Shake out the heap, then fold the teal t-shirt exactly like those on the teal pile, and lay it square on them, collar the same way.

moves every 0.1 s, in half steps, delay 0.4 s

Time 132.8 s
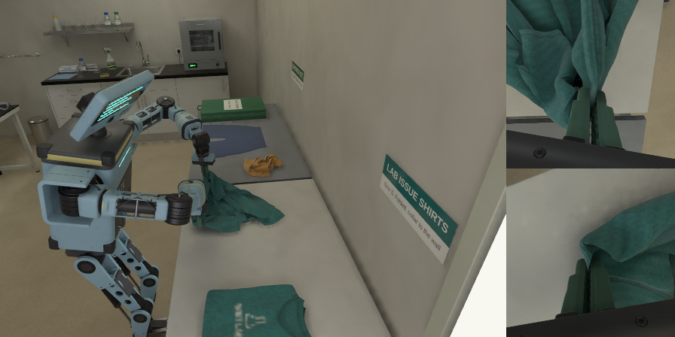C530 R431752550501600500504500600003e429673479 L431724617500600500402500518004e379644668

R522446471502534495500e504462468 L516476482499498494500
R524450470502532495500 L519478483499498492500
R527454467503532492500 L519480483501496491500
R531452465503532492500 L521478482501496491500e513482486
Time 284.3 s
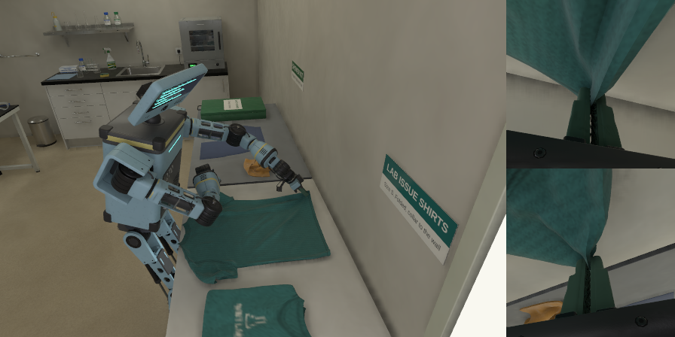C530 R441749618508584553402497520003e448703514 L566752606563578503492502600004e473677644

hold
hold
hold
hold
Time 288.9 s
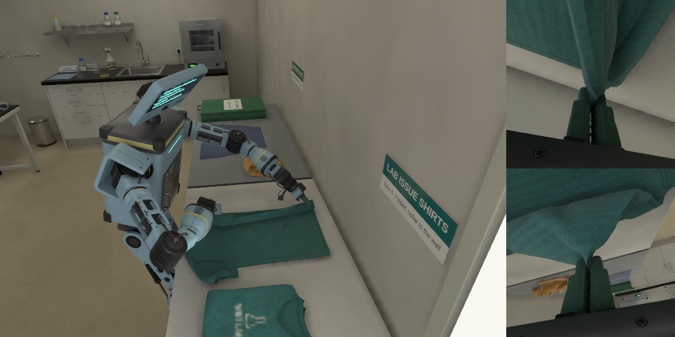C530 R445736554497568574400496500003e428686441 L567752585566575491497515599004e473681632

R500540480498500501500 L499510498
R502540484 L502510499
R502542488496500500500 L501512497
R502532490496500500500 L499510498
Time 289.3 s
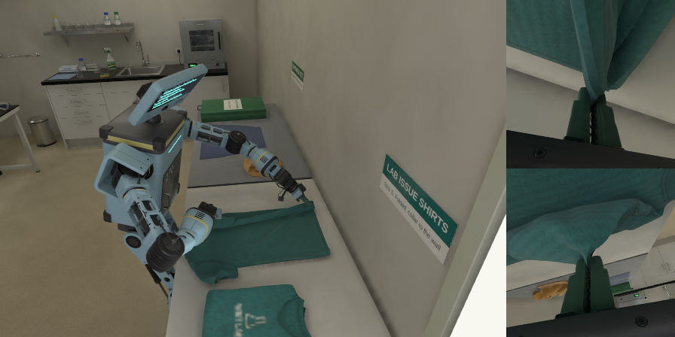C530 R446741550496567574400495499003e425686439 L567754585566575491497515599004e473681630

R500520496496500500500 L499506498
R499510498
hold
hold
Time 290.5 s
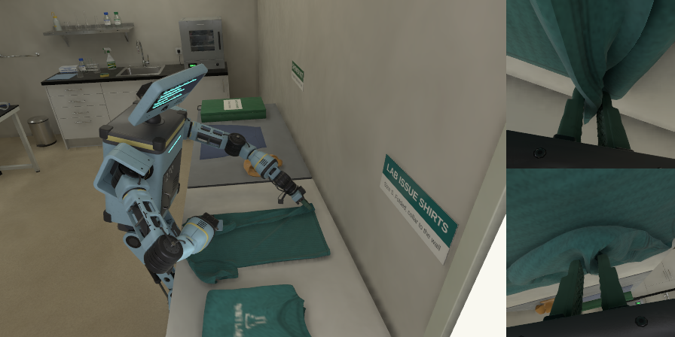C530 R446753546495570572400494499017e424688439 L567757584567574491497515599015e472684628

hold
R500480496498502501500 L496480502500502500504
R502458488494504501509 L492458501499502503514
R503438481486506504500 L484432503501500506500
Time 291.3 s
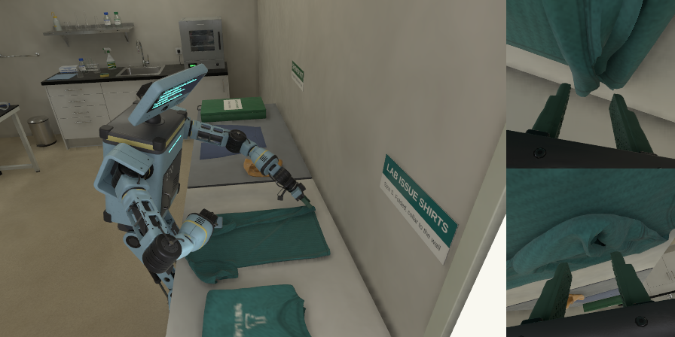C530 R446747544496572569400494501044e423686438 L566751584565575490497515599044e473680632

R512470482477518518508 L458452505506498519509
R511476485477520518500 L458458505508498518500
R512478486479520518508e533472516 L458460505508500518508
R512478488479520518500e531472517 L458464505506500519500
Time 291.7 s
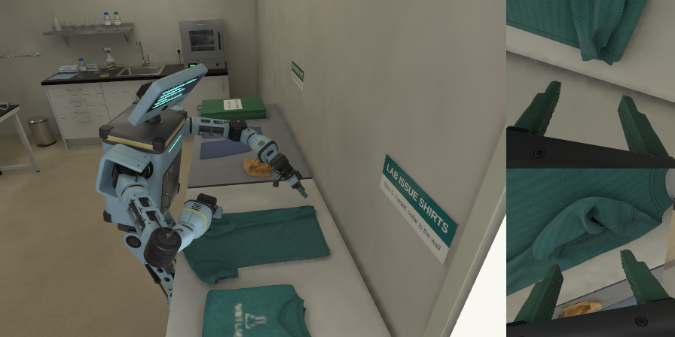C530 R448733539497582557402486515064e426678436 L558734585557582492496512599064e475669642

R512480488479522518508 L458466505506498519508
R511480489479522518500 L460464504506498519500
R510480487479522518509 L458468505504500520508
R509474490480522515500 L458464505503500516500
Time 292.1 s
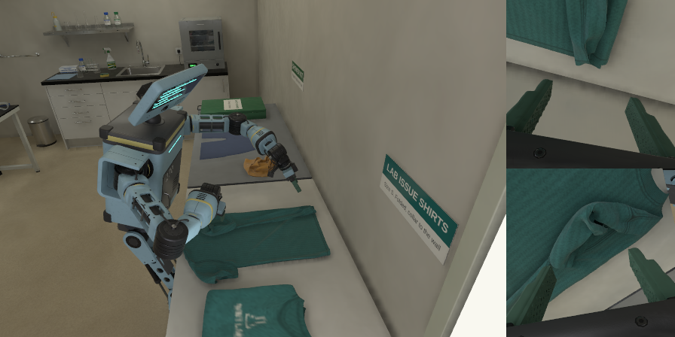C530 R450728536492589544408476532080e432672438 L549725586546589497494506600081e476662646

R509472492480522515503 L456462504503500516503
R508470492480522515500 L458460503501500517500
R507466491480524515500 L458458503499500518500
R505464491480524515500 L456456504499500518500
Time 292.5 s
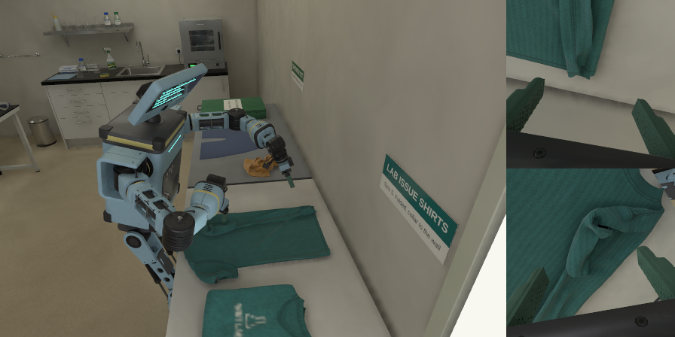C530 R453723533486594532419471551097e438668442 L540717587533594501492502600097e476656648

R506464493479524513503 L456456504498500516504
R506462493481524512500 L458458503498500516500
R506462493481526512500 L458458503500500515500
R506462493479526511500 L458458503500500515500
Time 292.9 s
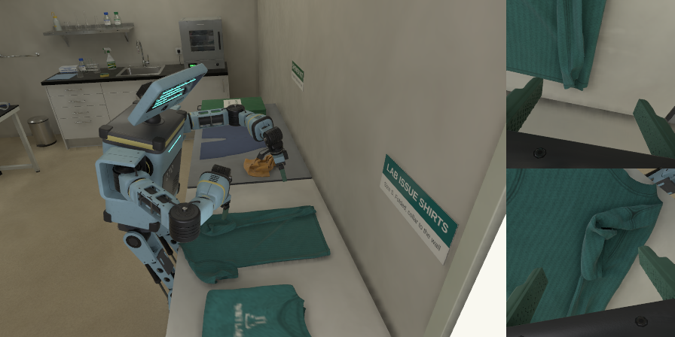C530 R454716531479596521434471569100e443662446 L530708588521598501492500600100e475651651

R506462493479524511503 L458458503498500516503
R506462493481526510500e513464516 L456460504498500516500
R504462494481526510500 L456460504500500515500
R502460495480526509500 L456460504500500515500
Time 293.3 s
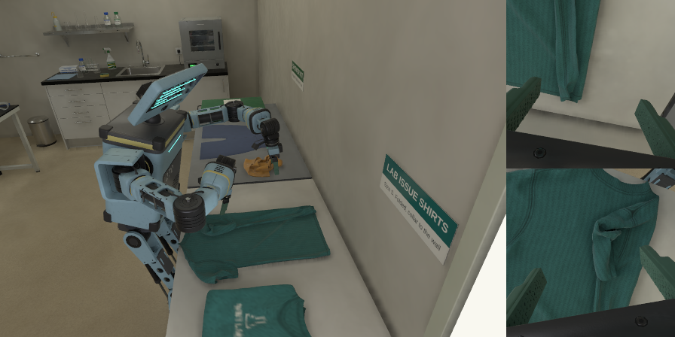C530 R455708530473596511451476584103e447656450 L521698589509600500492500600104e474647653

R503458497482526508503 L458458503498500516500
R503464497483524507500 L462464503499500513500
R503470497485520506500 L468472503500500511503
R502476499489516505500 L475478502499500509500
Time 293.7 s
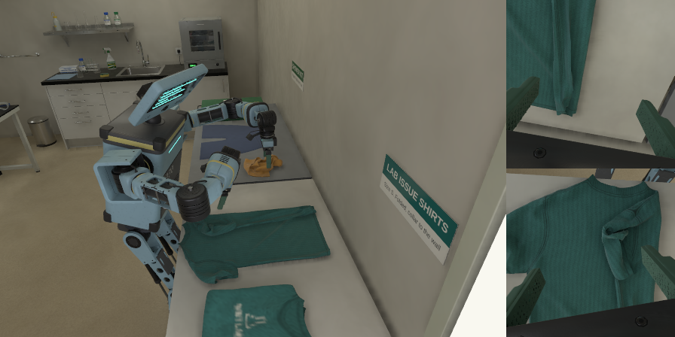C530 R456699529466594503471486595106e450649454 L511689590498600500492500600107e473644655

R502482499491512504500 L481484502499500507500
R500490500 L489490500
hold
hold
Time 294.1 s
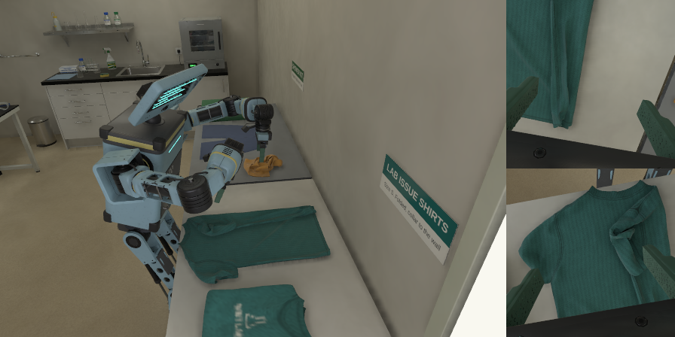C530 R457691528461592498488497599109e452643458 L503682590489599499492500600110e472641657

hold
hold
hold
R497514512501500497494
R491532525500500496482
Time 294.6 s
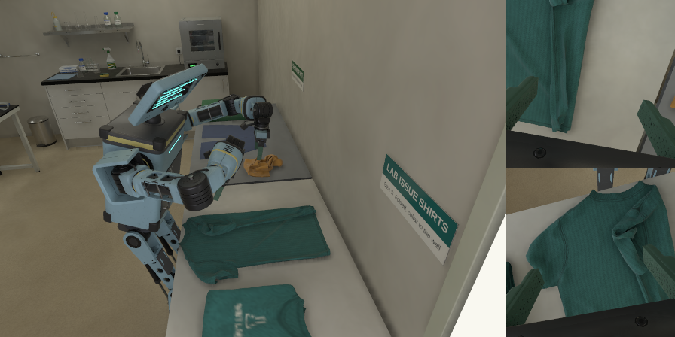C530 R457689528460591497492500600109e452642459 L501680590487599498492501600110e472640658

R487550540501500491500
R484564550501500487487
R485572552503500486500
R488576549503500486486e518524538
R491578545502500484500
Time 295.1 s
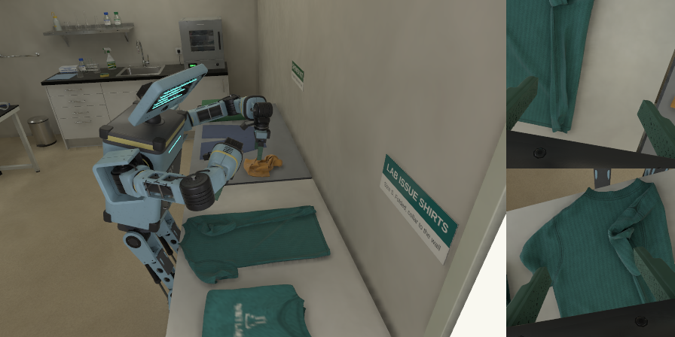C530 R456694532462592497492500600091e453643460 L501680590487599498492501600110e472640657

R493578544501500482490
R495582539504500483500
R501582534503498481500
R504584531503494481500
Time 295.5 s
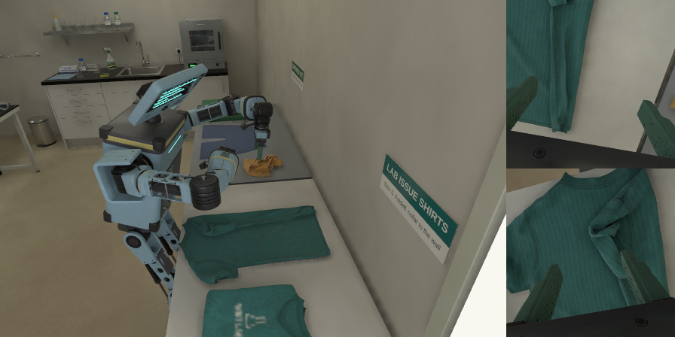C530 R453710543472596497492500600064e458649468 L501680590487599498492501600110e472640657

R505584528504490483496 L500500500
R505576522504486483500e505534528
R507566517504486483500e504528524
R507552512503488488500e501524517
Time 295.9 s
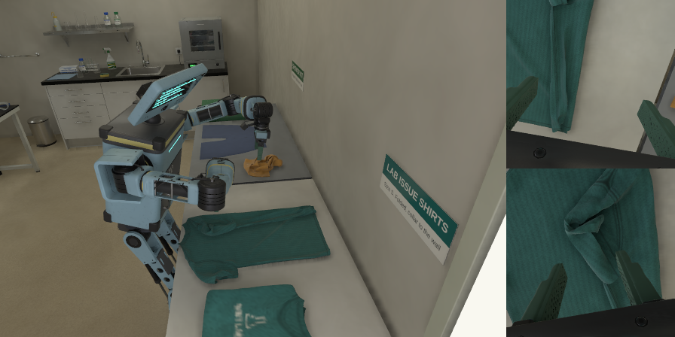C530 R452729551485599498490501600055e461657477 L501680590487599498492501600110e471640657

R506536508503492492500
R503518503500496496500
hold
R500500500
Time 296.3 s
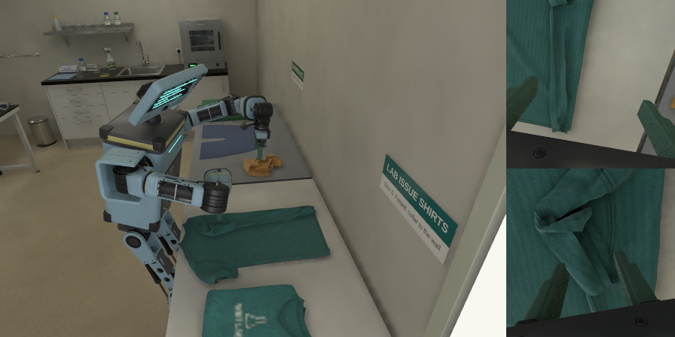C530 R453745556497600499481500598051e462665484 L502680590486599498492501600110e472640657

R500500500
R500504500500498500500
R501522502502494499500
R501540502502488499500
R502548504500486500500
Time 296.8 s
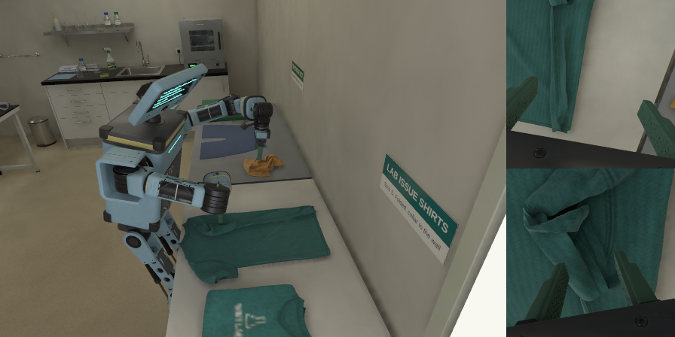C530 R454749557500600499478500598051e462668485 L501680590487599498492501600110e472640657

R502546504500486500500
R501528502
hold
R500500500500500500497
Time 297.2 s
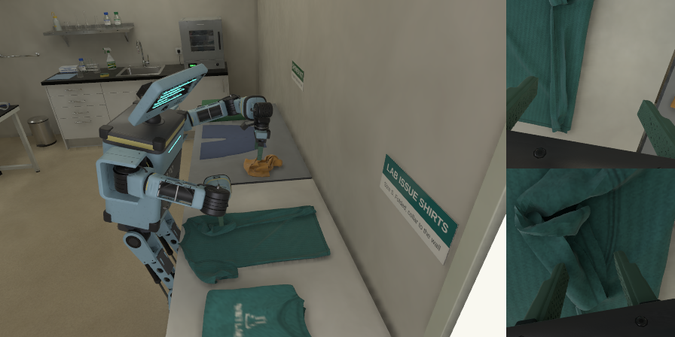C530 R454755557500600500472500596051e462671486 L501680590487599498492501600110e472640657

R500500500500500500509
hold
hold
hold
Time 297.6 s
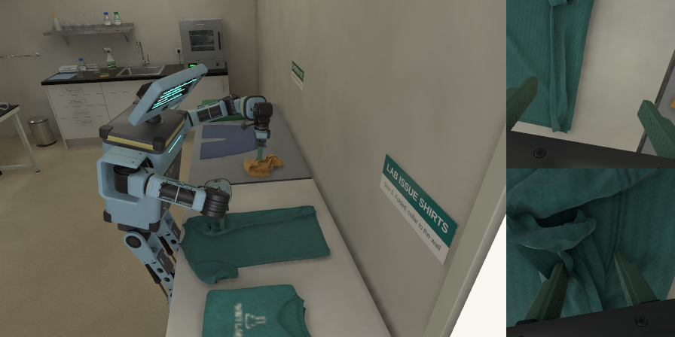C530 R454760557500600500467500595050e461674487 L501680590487599498492501600110e472640657

R500500500500500500490
hold
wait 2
R500500500500500500490
hold
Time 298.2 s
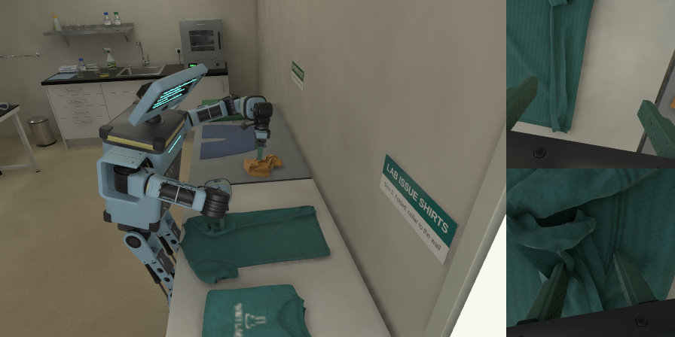C530 R454760557500600500467500595049e461674487 L501680590487599498492501600110e472640657

hold
hold
R500500500500500500490
hold
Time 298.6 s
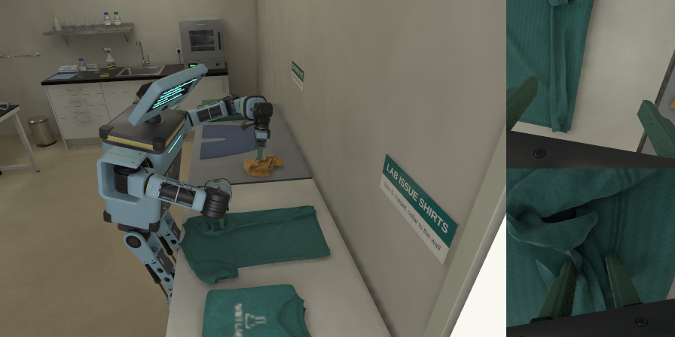C530 R454760557500600500467500595030e461674487 L501680590487599498492501600110e472640657

hold
hold
R500500500500500500490
hold
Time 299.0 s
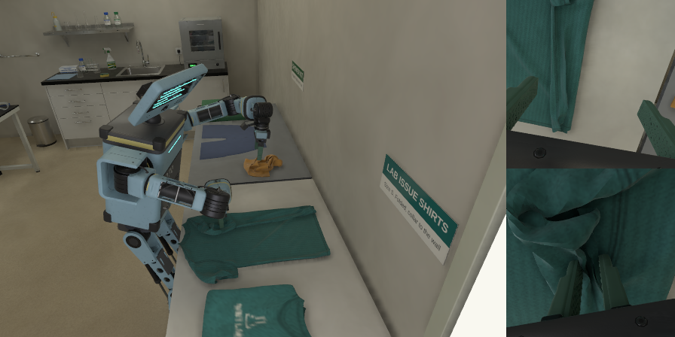C530 R454760557500600500467500595020e461674487 L501680590487599498492501600110e472640657

hold
hold
R500500500500500500495
R500500500500500500495
hold
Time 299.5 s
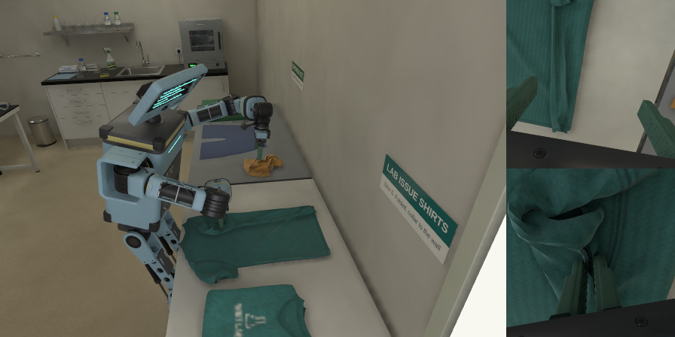C530 R454760557500600500467500595010e461674487 L501680590487599498492501600110e472640657

hold
hold
R500500500500500500490
hold
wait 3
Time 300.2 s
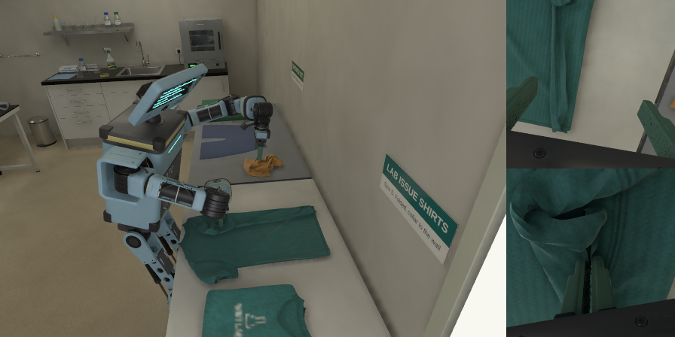C530 R454760557500600500467500595004e461674487 L501680590487599498492501600110e472640657

R501490497
R502480495
R506470489
R507466482
R510466478508500503500e496470460
R513470475513500505500
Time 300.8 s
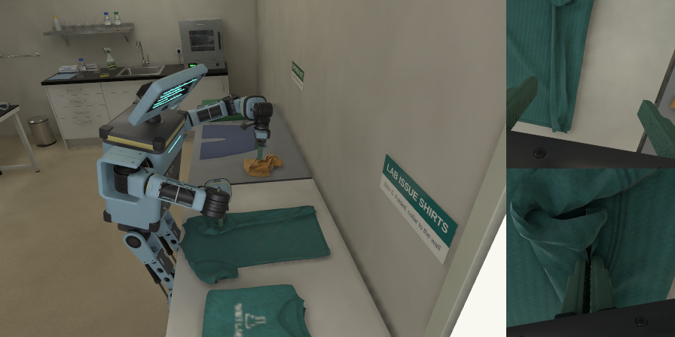C530 R454759557500600500467500595004e461674487 L502680590487599498492501600110e472640657

R508480479513500505500
R505490487510500504500
R504494494
hold
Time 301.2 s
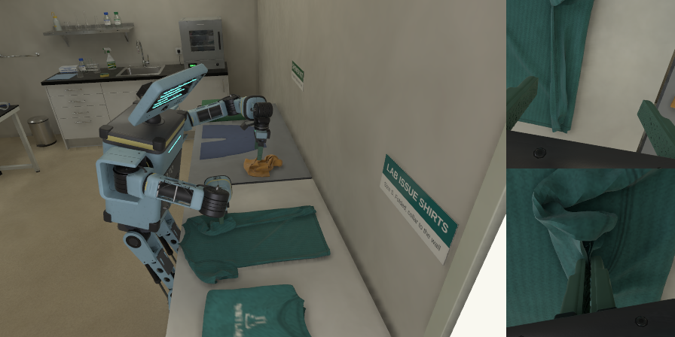C530 R456752554500600503467498594004e461669481 L501680590487599498492501600110e471640657

hold
hold
hold
R502502495505496502500
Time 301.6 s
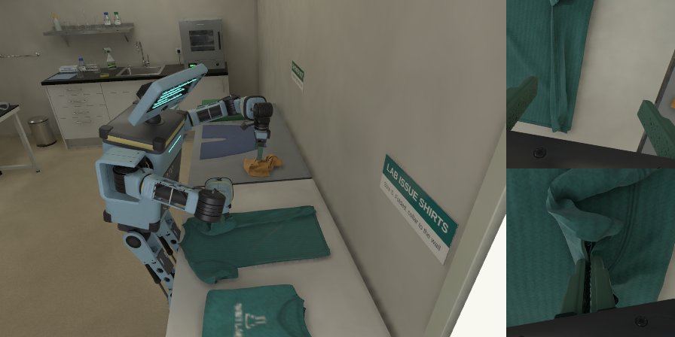C530 R458749550497599510468489594004e459667473 L501680590487599498492501600110e471640657

R505502491510492504500
R507502486518488507500
R507504482522486510500
R508506479522486510500
R509506481524486511500
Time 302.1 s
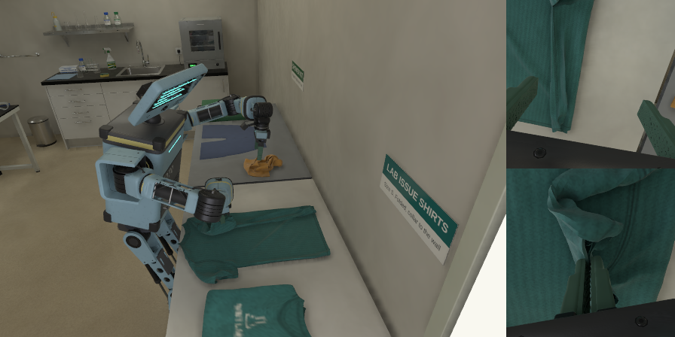C530 R458749550496599511466488593004e458667472 L501680590487599498492501600110e471640657

R509508481524484511500
R509510481524484511500
R507514482523486514500
R507516482523488514500
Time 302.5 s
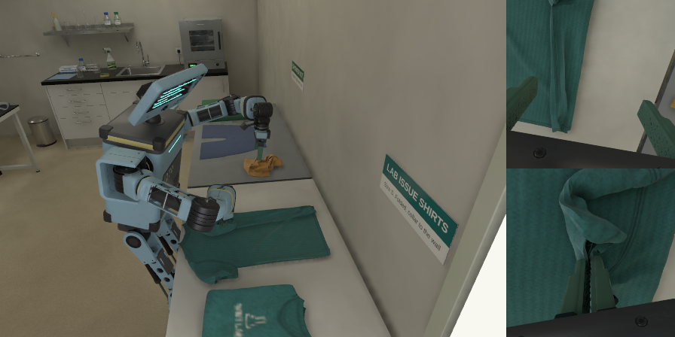C530 R460749546489596525459473587004e453668462 L501680590487599498492501600110e471640657

R506516482521488513500
R505514487517490510500
R502512490515492509500
R501510493509494507500
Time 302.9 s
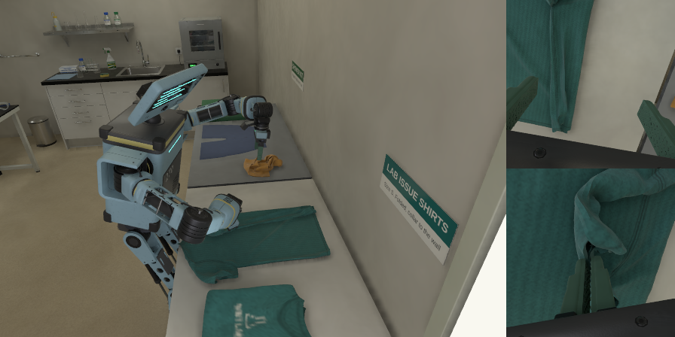C530 R462752542477589540453454575004e447673455 L501680590487599498492501600110e471640657

R501506497505496502500
R500502500
hold
hold
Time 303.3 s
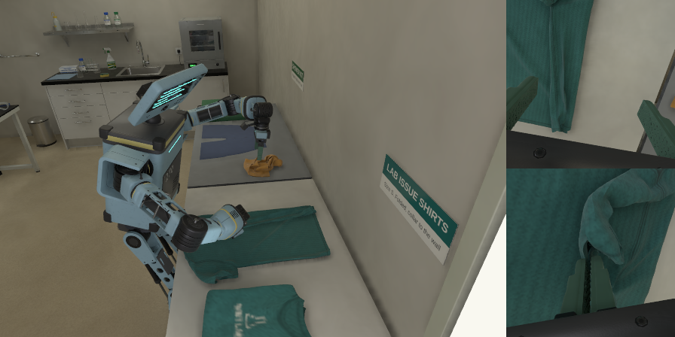C530 R463755538467580550452440565004e443679453 L501680590487599498492501600110e471640657

R500500500501500502510
R500500500501500502506
R500500500500500500500
hold
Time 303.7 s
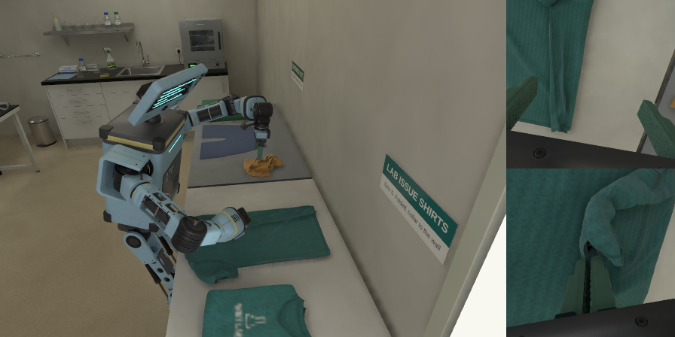C530 R463756538465579551452438562004e443681453 L501680590487599498492501600110e471640657

hold
hold
hold
hold
